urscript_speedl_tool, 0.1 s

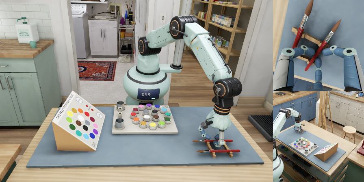R 345 564 655, 0 100 0, -4 0 100, 24, tips 0 -20 133, 17 10 131, -18 10 133. Base. Camera 591, 1 45 89, 100 -3 0

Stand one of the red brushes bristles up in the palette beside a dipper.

speedl(in_tool([-0.002, 0.002, 0.007, 0.00, 0.00, 0.00]), a=5)
rq_move(226)
set_thumb([0.000, 0.000, 0.000])
set_index([0.003, 0.009, -0.004])
set_middle([0.000, 0.000, 0.000])
set_base([0.000, 0.000, 0.00])
